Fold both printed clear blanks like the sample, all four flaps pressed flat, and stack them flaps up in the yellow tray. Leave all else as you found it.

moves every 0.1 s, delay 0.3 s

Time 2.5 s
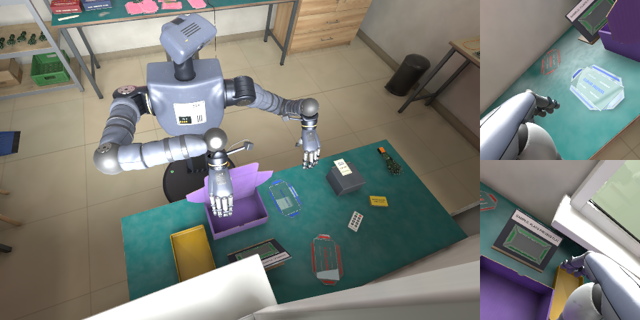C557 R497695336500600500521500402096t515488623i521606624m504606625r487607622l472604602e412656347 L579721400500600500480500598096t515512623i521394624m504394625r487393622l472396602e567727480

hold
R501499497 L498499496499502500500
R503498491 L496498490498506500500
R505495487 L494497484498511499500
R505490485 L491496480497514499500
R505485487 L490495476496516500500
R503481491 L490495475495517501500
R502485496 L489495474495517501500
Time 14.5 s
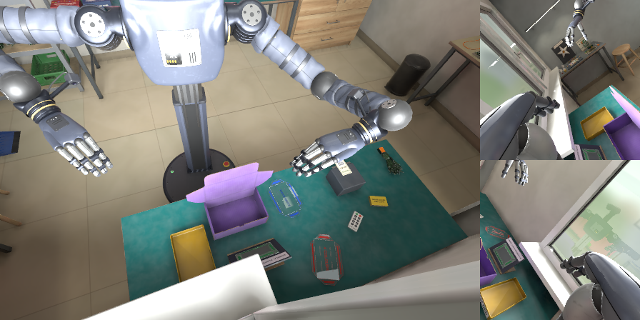C557 R412639336527593476574464443096t515488623i521606624m504606625r487607622l472604602e319598411 L554637338468594487588534534096t515512623i521394624m504394625r487393622l472396602e578637416

hold
hold
B500500498
B500500494
B500500487
B500500479
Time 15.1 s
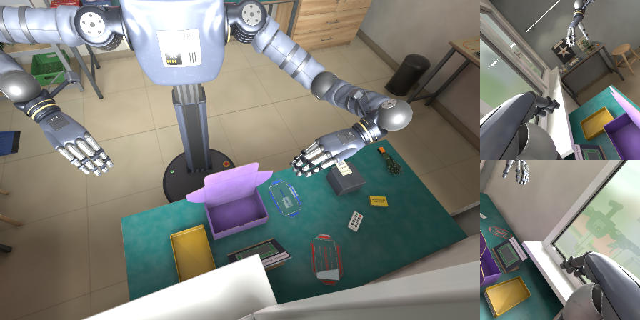C557 R412639337527594479574466442096t515488623i521606624m504606625r487607622l472604602e319598411 L554637338468594487588534534096t515512623i521394624m504394625r487393622l472396602e578637416

B500500471
R498500500 L498499499 B500500465
B500500459
L499500500 B500500453
B500500446
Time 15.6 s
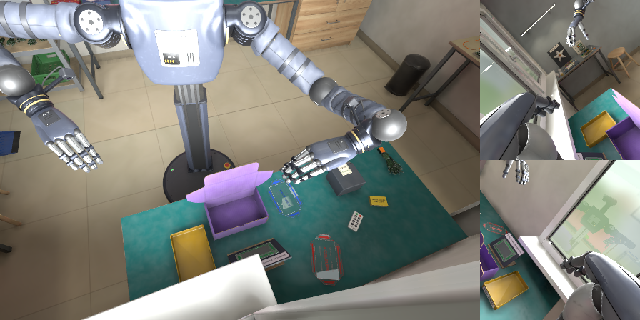C557 R404639340525594477570466437096t515488623i521606624m504606625r487607622l472604602e316598418 L545637331467594490590534528096t515512623i521394624m504394625r487393622l472396602e576637409

L499500500 B500500441
R499500501 B500500436
B500500432
B500500428
B500500424
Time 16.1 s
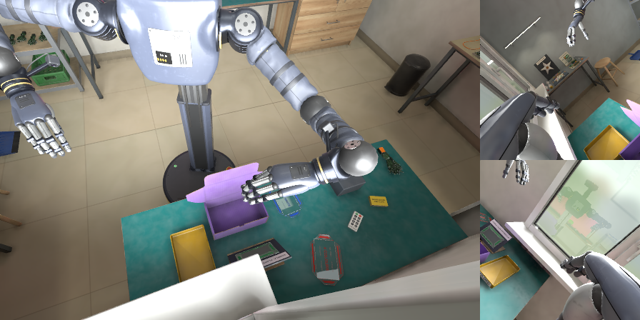C557 R382639352520594472556466425096t515488623i521606624m504606625r487607622l472604602e312597444 L519637315466594496593534510096t515512623i521394624m504394625r487393622l472396602e565637387

B500500421
B500500419
B500500417
B500500415
R500500501 B500500414
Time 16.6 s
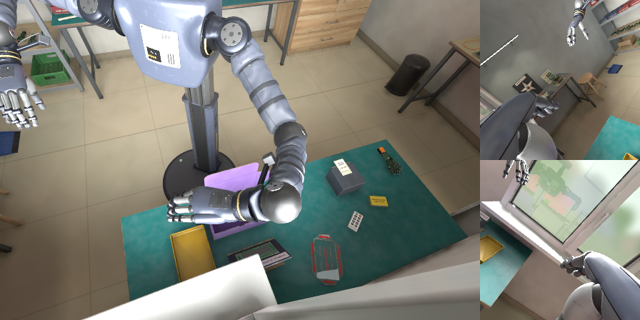C557 R356639375512594468533466412096t515488623i521606624m504606625r487607622l472604602e314597483 L477637301466594506593534484096t515512623i521394624m504394625r487393622l472396602e542637358

B500500415
B500500416
B500500417
L500500500 B500500418
B500500420
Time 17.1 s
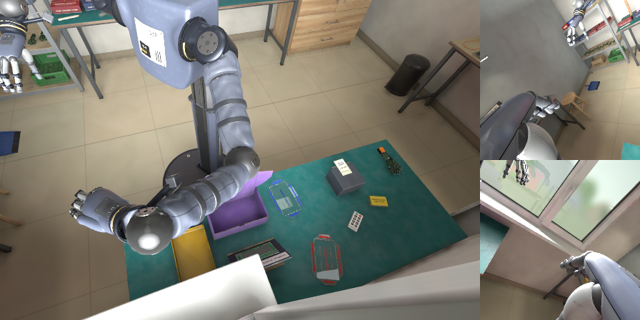C557 R335639409501594466504466406096t515488623i521606624m504606625r487607622l472604602e330597524 L427637301470594516583534455096t515512623i521394624m504394625r487393622l472396602e507637335

B500500423
B500500427
B500500431
B500500436
B500500441
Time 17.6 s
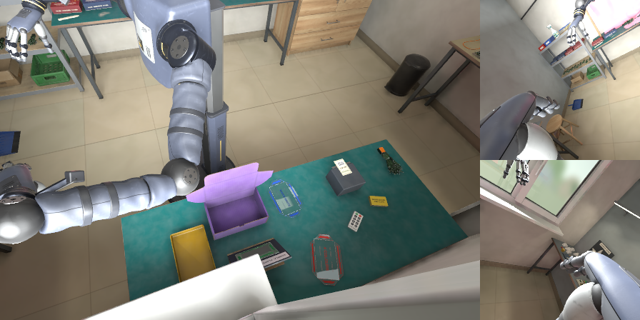C557 R327639445491594467476466409096t515488623i521606624m504606625r487607622l472604602e356597557 L383637315476594524566534433096t515512623i521394624m504394625r487393622l472396602e468637323

B500500447
R500500499 L501500500 B500500452
B500500458
L501500499 B500500465
B500500472
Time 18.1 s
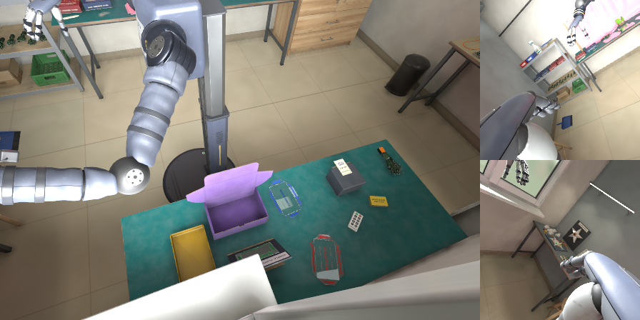C557 R328639473484594470456466417096t515488623i521606624m504606625r487607622l472604602e382597576 L353637334482594529549534420096t515512623i521394624m504394625r487393622l472396602e437637323

R500499499 B500500479
L501500499 B500500485
R500500498 L501500498 B500500493
R500500499 B498500498
B492500501
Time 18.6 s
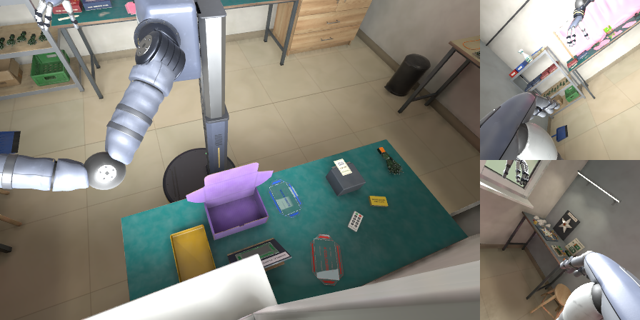C557 R331639487481594472447466422096t515488623i521606624m504606625r487607622l472604602e398597584 L340637345485594531540534415096t515512623i521394624m504394625r487393622l472396602e421637326

B484500501
L504498501 B476500501
L505497502 B468500500
B461500500
B454500500
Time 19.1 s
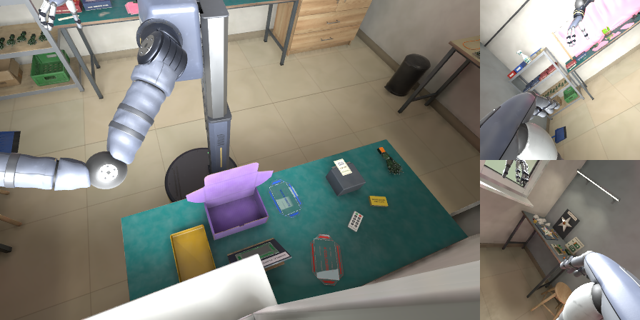C557 R334640488481594472446466423096t515488623i521606624m504606625r487607622l472604602e402598585 L343638347486594531539534415096t515512623i521394624m504394625r487393622l472396602e423637327

B448500501
B443500501
B438500501
B434500501
B431500501
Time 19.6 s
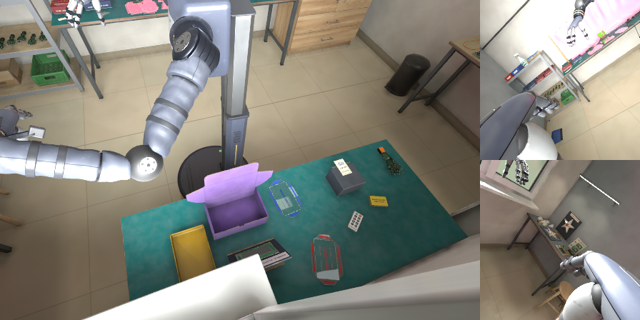C557 R358639495481594472447466423096t515488623i521606624m504606625r487607622l472604602e423598591 L367637353486594531539534415096t515512623i521394624m504394625r487393622l472396602e444637333

B430500500
B429500500
B428500501
B429500501
B431500501
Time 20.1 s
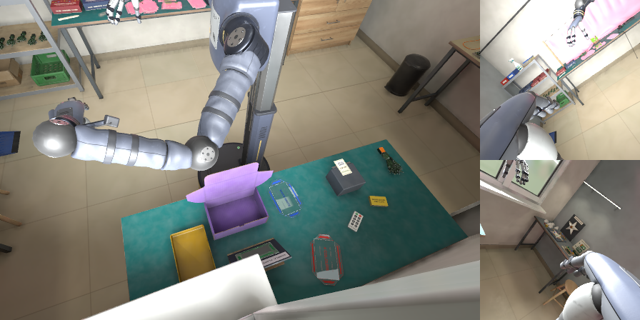C557 R393639504480594472447466423096t515488623i521606624m504606625r487607622l472604602e457598600 L403637363485594531540534415096t515512623i521394624m504394625r487393622l472396602e479637342

B434500501
B437500501
B441500500
B446500500
B452500500
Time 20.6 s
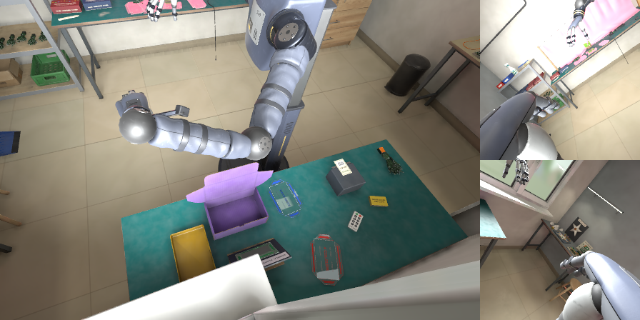C557 R429639514480594472447466423096t515488623i521606624m504606625r487607622l472604602e493598610 L439637372485594531540534415096t515512623i521394624m504394625r487393622l472396602e516637352

B459500501
B466500501
B474500500
B481500500
B489500500
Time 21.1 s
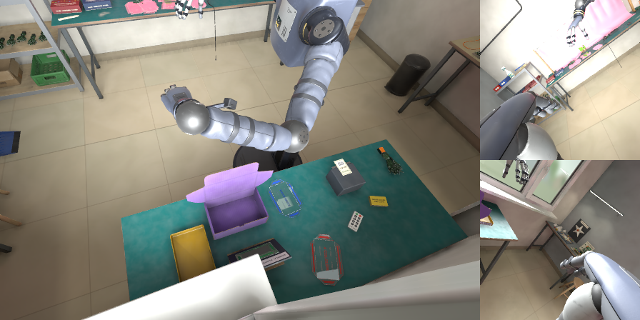C557 R455639521480594472447465422096t515488623i521606624m504606625r487607622l472604602e520598618 L465637379485594531540534415096t515512623i521394624m504394625r487393622l472396602e543637359

B496500501
B500500506
B501500515
B501500525
R501499498 L502500499 B500500534
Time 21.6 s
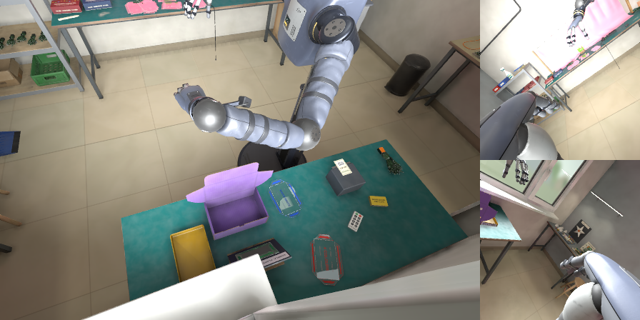C557 R462639522480594472447465422096t515488623i521606624m504606625r487607622l472604602e528598620 L472637381485594531540534415096t515512623i521394624m504394625r487393622l472396602e552637362

R502499498 B500500542
L502500499 B500500550
L501500499 B500500556
L500500499 B500500563
R500500499 B500500568
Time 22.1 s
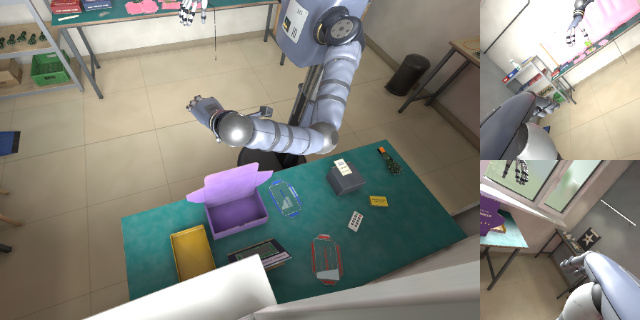C557 R458639507484594469457466417096t515488623i521606624m504606625r487607622l472604602e515598614 L485637368482594529550534420096t515512623i521394624m504394625r487393622l472396602e564637359

B500500573
L502500499 B500500577
B500500580
B500500582
B500500583
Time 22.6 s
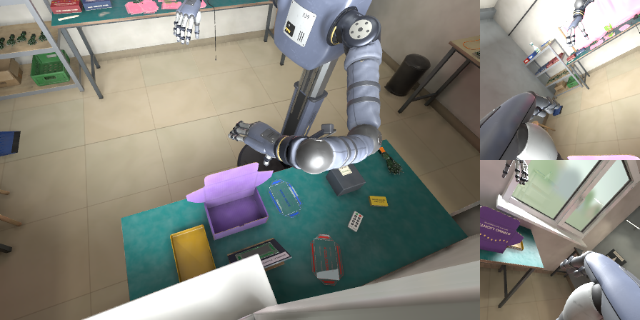C557 R458639476492594467479466409096t515488623i521606624m504606625r487607622l472604602e488598595 L519637348475594523568534435096t515512623i521394624m504394625r487393622l472396602e596637359

B500500583
B500500582
B500500580
B500500576
B500500572
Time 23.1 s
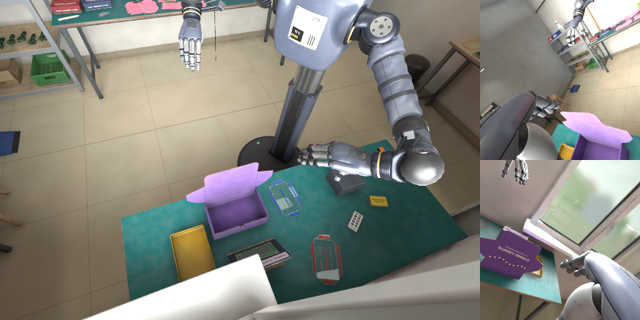C557 R468639439503594466508466406096t515488623i521606624m504606625r487607622l472604602e461598561 L566637336469594515585534459096t515512623i521394624m504394625r487393622l472396602e636637370

B500500567
B500500561
B500500554
L499500500 B500500547
R499500501 L498500500 B500500539
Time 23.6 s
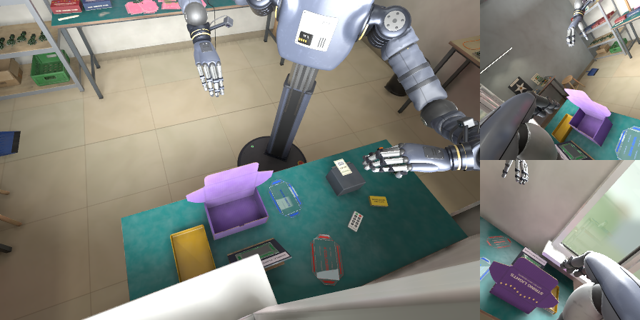C557 R486639410512594468533466412096t515488623i521606624m504606625r487607622l472604602e446598525 L608637337466594506592534483096t515512623i521394624m504394625r487393622l472396602e667637390

B500500531
B500500522
R499500501 L499499500 B500500513
L498499500
R499500501
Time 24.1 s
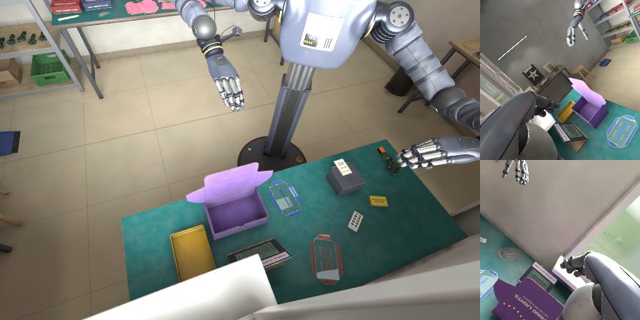C557 R500639397516594470546466418096t515488623i521606624m504606625r487607622l472604602e442598502 L631637343466594501594534498096t515512623i521394624m504394625r487393622l472396602e683637405

hold
hold
hold
hold
R500502500 L500502500
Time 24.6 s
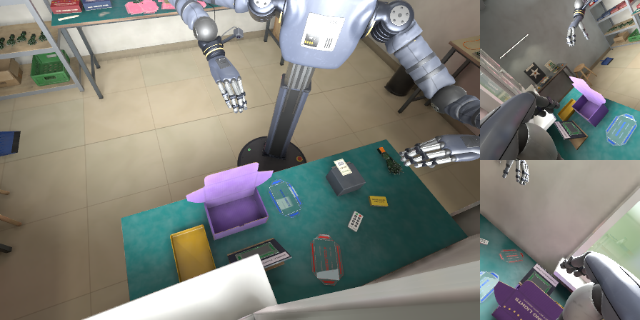C557 R501639396517594470547466419096t515488623i521606624m504606625r487607622l472604602e442598499 L632637344466594500594534499096t515512623i521394624m504394625r487393622l472396602e685637407

R500506500e500506500 L500506500e500506500
R500512500e500513500 L500512500e500513500
R500517500e500519500 L500517500e500518500
R500522500e500520500 L500521500e500521501
R500526500e500521500 L500526500e500523502
R500524500e500520500 L500524500e500522501
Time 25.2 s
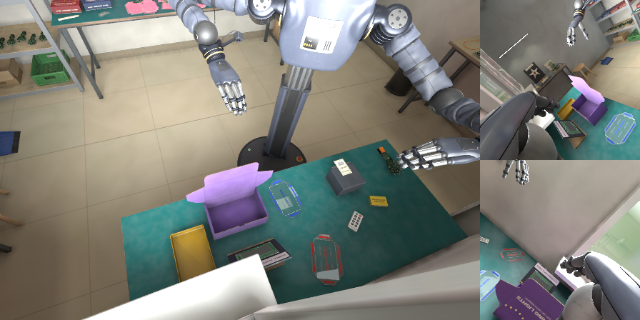C557 R501643396517594470547466419096t515488623i521606624m504606625r487607622l472604602e442600499 L632641344466594500594534499096t515512623i521394624m504394625r487393622l472396602e685640407

R500520500e500520500 L500521500e500521500
R500520500e500521500 L500520500e500521500
R500521500e500522500 L500520500e500521500
R500521500e500522500 L500521500e500521500
R500521500e500521500 L500521500e500521500
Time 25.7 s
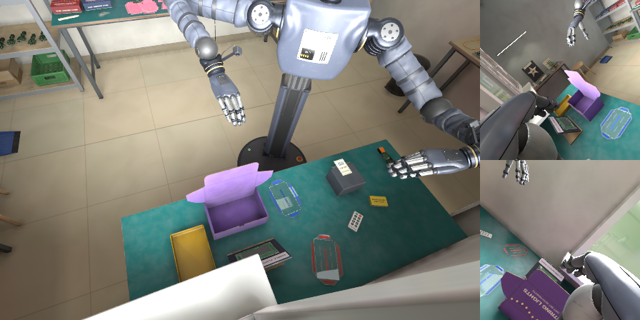C557 R501656396517594470547466419096t515488623i521606624m504606625r487607622l472604602e442611499 L632654344466594500594534499096t515512623i521394624m504394625r487393622l472396602e685651408

R500521501e500521500 L500522501e500521500
R500520501e500520500 L500520501e500520500
R500518500e500519500 L500518500e500519500
R500519500e500519500 L500518500e500519499
R500521500e500520500 L500521500e500521500
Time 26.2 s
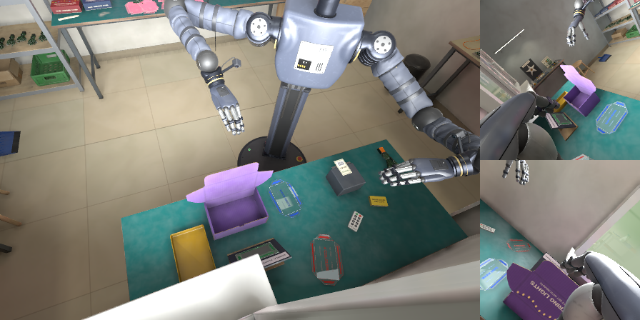C557 R501667396517594470547466419096t515488623i521606624m504606625r487607622l472604602e442623499 L632665344466594500594534499096t515512623i521394624m504394625r487393622l472396602e685663408

R500520500e500521500 L500520500e500521500
R500520500e500522500 L500520500e500521500
R500521500e500522500 L500521500e500521500
R500522500e500521500 L500521500e500521500
R500518500e500520500 L500518500e500520499
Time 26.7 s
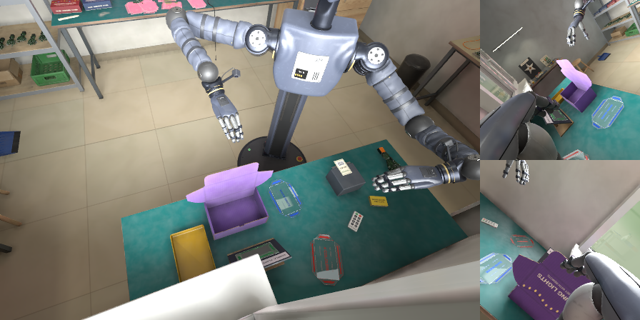C557 R501678396517594470547466419096t515488623i521606624m504606625r487607622l472604602e442634499 L632676344466594500594534499096t515512623i521394624m504394625r487393622l472396602e685674408

R500512500e500519501 L500513500e500516498
R500506501e500512501 L500507500e500509499
Re500504501
L500500501
hold
